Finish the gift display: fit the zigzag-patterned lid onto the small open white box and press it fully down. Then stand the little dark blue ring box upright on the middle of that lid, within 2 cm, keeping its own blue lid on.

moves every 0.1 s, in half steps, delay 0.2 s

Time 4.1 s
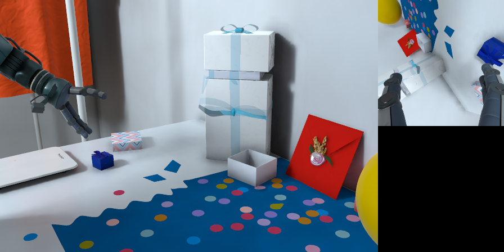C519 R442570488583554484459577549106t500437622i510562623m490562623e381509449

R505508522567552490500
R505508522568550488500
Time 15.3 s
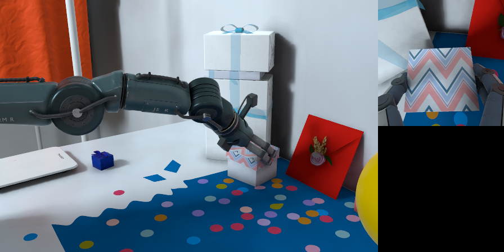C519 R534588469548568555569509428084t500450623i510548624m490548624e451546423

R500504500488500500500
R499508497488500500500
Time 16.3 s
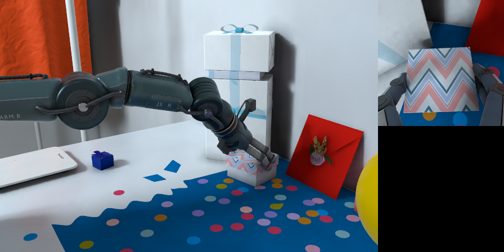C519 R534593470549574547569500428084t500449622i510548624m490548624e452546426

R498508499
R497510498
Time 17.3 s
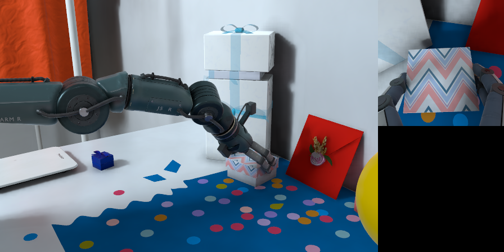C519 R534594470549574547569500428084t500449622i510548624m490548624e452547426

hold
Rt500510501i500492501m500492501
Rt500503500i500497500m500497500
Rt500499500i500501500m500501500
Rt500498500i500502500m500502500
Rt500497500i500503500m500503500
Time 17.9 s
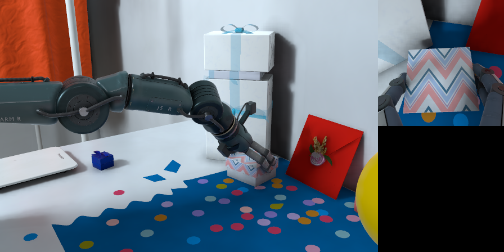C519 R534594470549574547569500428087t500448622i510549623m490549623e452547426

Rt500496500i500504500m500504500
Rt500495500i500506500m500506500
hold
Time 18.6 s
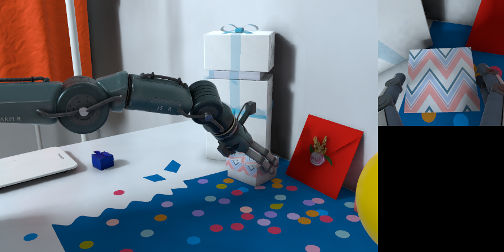C519 R534594470549574547569500428100t500442622i510556623m490556623e452547426

R483456485
R467434485499492502500
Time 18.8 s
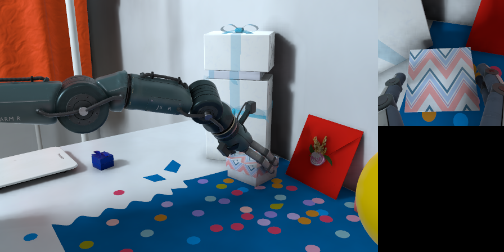C519 R533593470549574547569500428100t500442622i510556623m490556623e451546425

R450426486497482501500
R431448498496466500500
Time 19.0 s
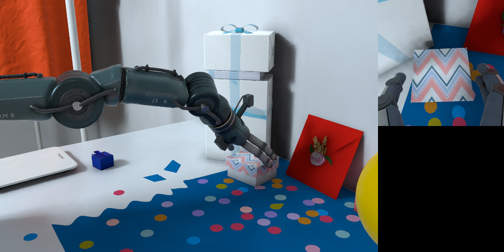C519 R530586468547574548571500429099t500442622i510556623m490556623e448542425

R418476511493454500500
R416494519490448501500
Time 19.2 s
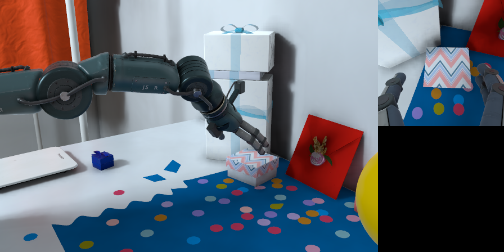C519 R523580468542575552578499438099t500442623i510556623m490556623e444539423

R418502520490448501500e476502504
R418504523492448502500e480504506
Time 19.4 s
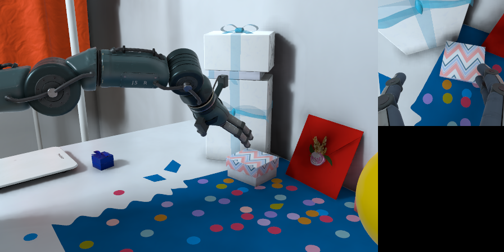C519 R514579470532576556589497454099t500442623i510556623m490556623e440537423

R418502523493448500500e483498508
R416500522493446500500e479498511
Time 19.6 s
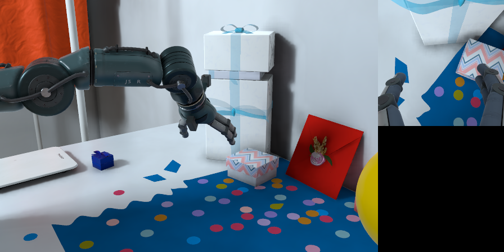C519 R505580473521579558596496472099t500442623i510556623m490556623e438538424

R416502522490448501500
R418502523490448501500
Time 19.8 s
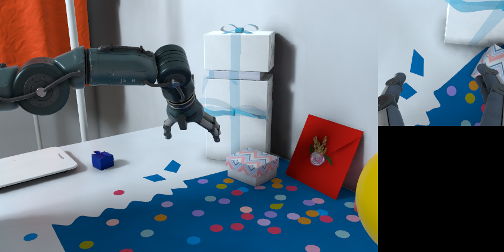C519 R495580475509580559600495492099t500442623i510556623m490556623e435538424

R418502523492448502500
R418500523492448502500
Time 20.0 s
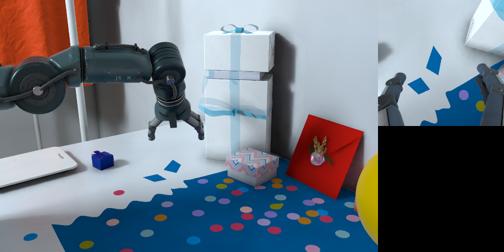C519 R486580478498582557599495511099t500442623i510556623m490556623e433537426

R416500522491448499500
R415502523491448499500
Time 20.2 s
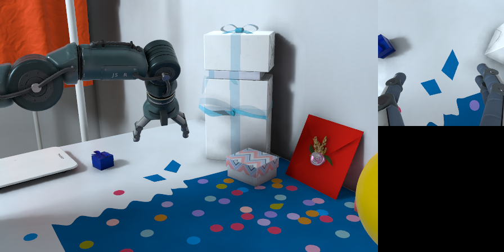C519 R477581480487584553595496530099t500442623i510556623m490556623e431536429

R415504523492450502500
R411508523492454502500e467508531
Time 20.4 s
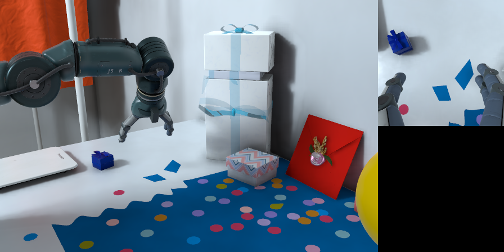C519 R468581483478586546588497548099t500442623i510556623m490556623e429536432

R408514524493460500500
R424520517496476500500
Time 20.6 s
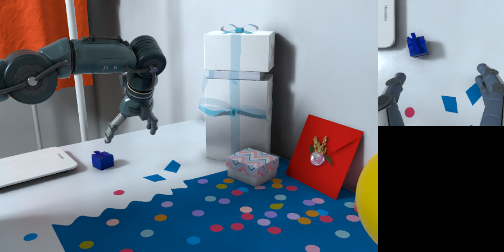C519 R458582486470587539578499563099t500442623i510556623m490556623e425536435

R447520510
R473512502500498500500
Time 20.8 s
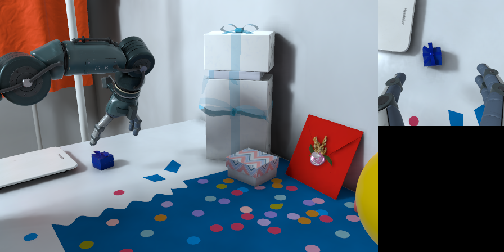C519 R449584488466588534571500571099t500442623i510556623m490556623e421537437

hold
hold
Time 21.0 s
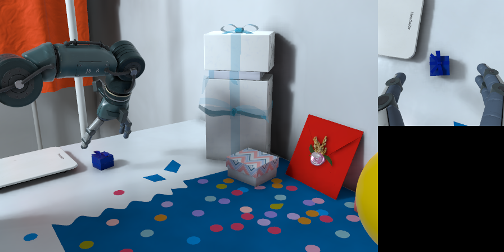C519 R446586488466588534570500571099t500442623i510556623m490556623e418538436

hold
R497506501t500505500i500497500m500497500
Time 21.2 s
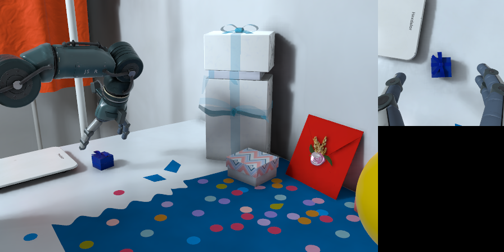C519 R446586488466588533570500571099t500442623i510556623m490556623e418538436

R496516502t500512500i500489500m500489500
R493526503t500512500i500489500m500489500
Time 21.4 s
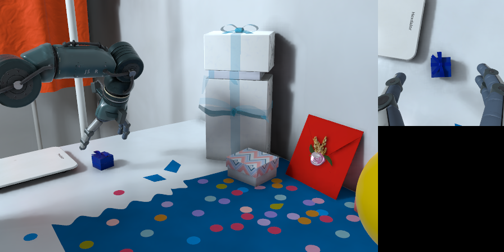C519 R446587488466588533570500571098t500443623i510556623m490556624e418538436

R492534505t500509499i500489499m500489499
R492538505t500505500i500489500m500489500
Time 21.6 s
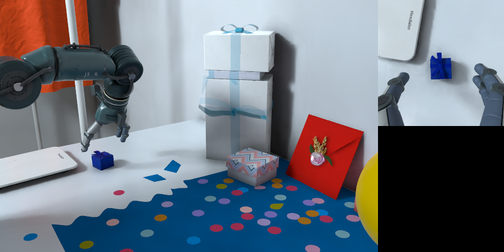C519 R445589489466588533570500571082t500452623i510548624m490548624e418539437

R494536506502500501500t500504500i500489500m500489500
R495528504t500505500i500489500m500489500
